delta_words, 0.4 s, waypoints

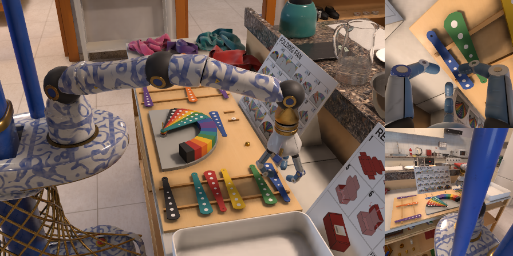R 235 728 929, 1 100 1, -62 0 79, 40, tips 0 -28 132, 24 14 132, -24 14 133. Base. Camera 1573, -1 52 85, 100 2 0

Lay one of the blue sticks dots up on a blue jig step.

R left 1 down 29 near 1 tipleft 1 open 1t500500500i500500500m500500500 B500500500
